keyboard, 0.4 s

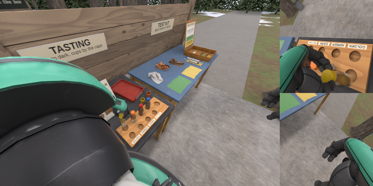R 462 276 192, 0 100 0, 60 0 80, 50, tips 15 14 124, 24 79 125, 6 79 126, -10 40 66, -21 39 59. L -118 515 313, -10 99 1, -99 -10 -2, 22, tips 15 -28 124, 24 -63 125, 7 -67 125, -10 -43 56, -22 -41 51. Base. Head 45 45. Camera 697, 0 71 71, 100 0 0

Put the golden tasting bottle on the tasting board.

R> x1 L> d10 f10 s7 x15
